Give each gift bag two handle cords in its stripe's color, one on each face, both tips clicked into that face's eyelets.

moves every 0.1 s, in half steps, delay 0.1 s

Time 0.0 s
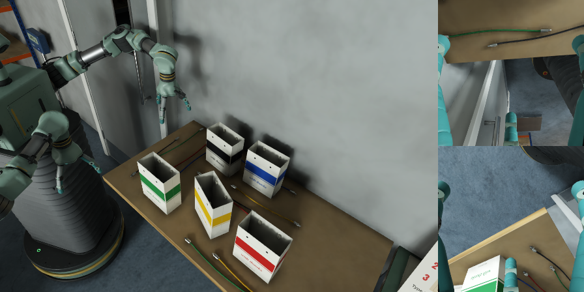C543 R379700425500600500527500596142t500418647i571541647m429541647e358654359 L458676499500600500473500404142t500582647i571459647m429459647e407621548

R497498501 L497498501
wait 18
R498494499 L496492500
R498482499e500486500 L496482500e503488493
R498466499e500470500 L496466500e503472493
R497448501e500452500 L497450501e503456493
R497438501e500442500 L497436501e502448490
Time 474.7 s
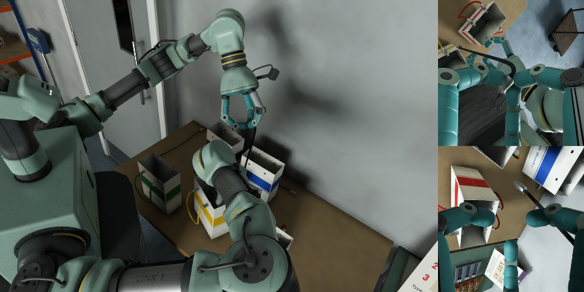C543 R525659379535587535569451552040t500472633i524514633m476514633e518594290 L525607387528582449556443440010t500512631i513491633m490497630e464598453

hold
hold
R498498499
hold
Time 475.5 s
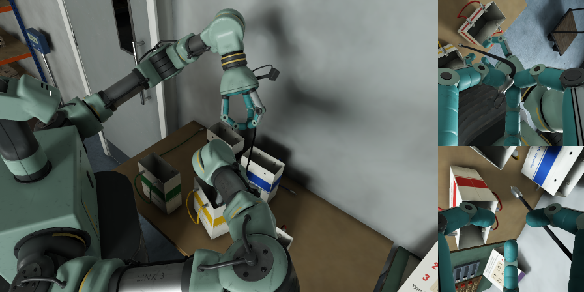C543 R524659379535587536569450553040t500472633i524514633m476514633e518594291 L525607386528581449556443440010t500512631i513491633m490497630e464599453

L496498499
hold
hold
hold
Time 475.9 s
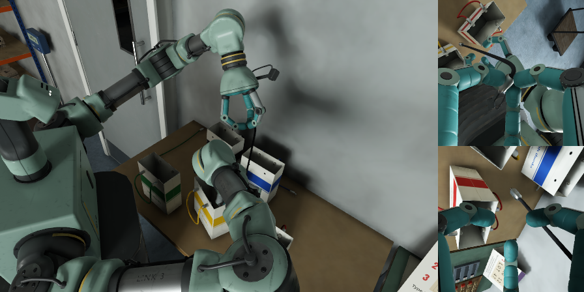C543 R524659379535587536569450553040t500472633i524514633m476514633e518594291 L525607386528581449556443440010t500512631i513491633m490497630e464599453

hold
hold
hold
hold
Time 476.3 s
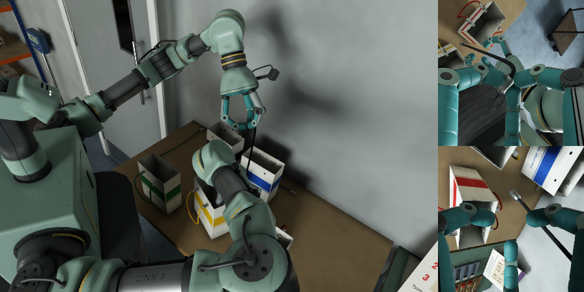C543 R524659379535587536569450553040t500472633i524514633m476514633e518594291 L525607386528581449556443440010t500512631i513491633m490497630e464599453

hold
hold
R499502502
R501510507
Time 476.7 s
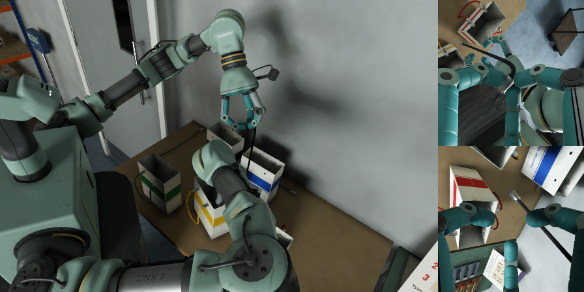C543 R524659379535587536569450553040t500472633i524514633m476514633e518594291 L525607386528581449556443440010t500512631i513491633m490497630e464599453

R506522513
R509534521501498503500t500506500i496498500m504498500
R512540524t500507500i495498500
R511544526503498503500i495497500m504497500
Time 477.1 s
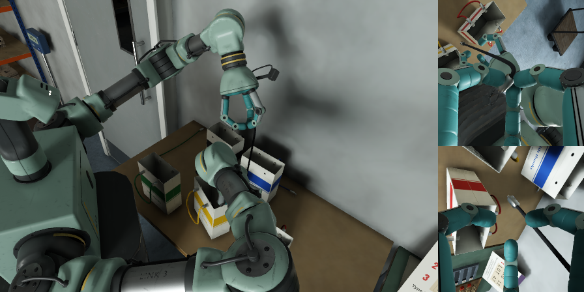C543 R526663382534587536569451553035t500475633i522513633m478513633e519596293 L525607386528581449556443440010t500512631i513491633m490497630e464599453

R511544526t500504500i495497500m504497500
R511542526503498503500i495497500m504497500
R509532521t500503500i495497500m504498500
R505524515t500503500i495497500m505498500
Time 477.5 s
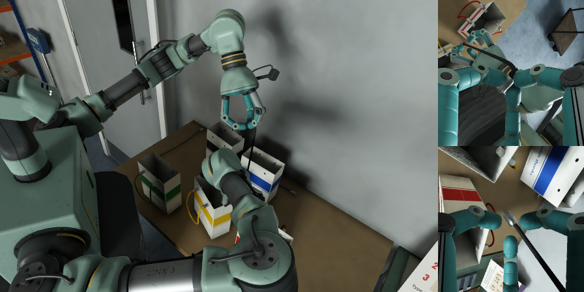C543 R528671387532587538570452553024t500480633i516509633m482510633e522602297 L525607386528582449556443440010t500512631i513491633m490497630e464599453

Rt500504500i495497500m505498500
R499504504t500504500i495497500m504498500
Rt500505500i495497500m504497500
Rt500505500i495497500m504497500
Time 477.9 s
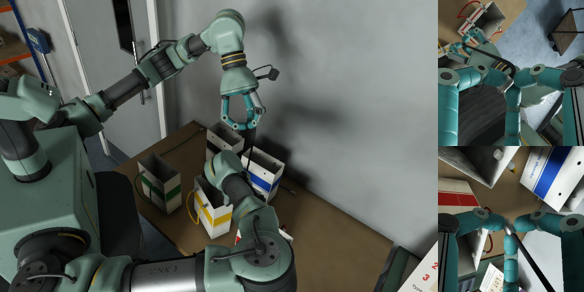C543 R529674388532587538570452553013t500484633i511506633m487508633e522605299 L525607386528581449556443440010t500512631i513491633m490497630e464599453

Rt500505499i499499499m500500499
Rt500506495i491495492m509495493
Rt500512489i483490483m517490484
Rt500516485i477487477m523487478
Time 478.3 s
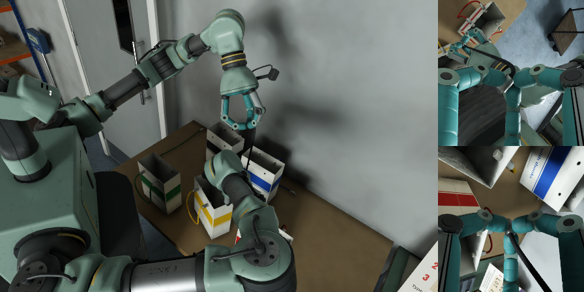C543 R529673388532587538570452553007t500488633i508505632m489507632e522605299 L525607386528581449556443440009t500512631i513491633m490497630e464599453

Rt500516487i479488480m522487480
Ri479489480
hold
hold
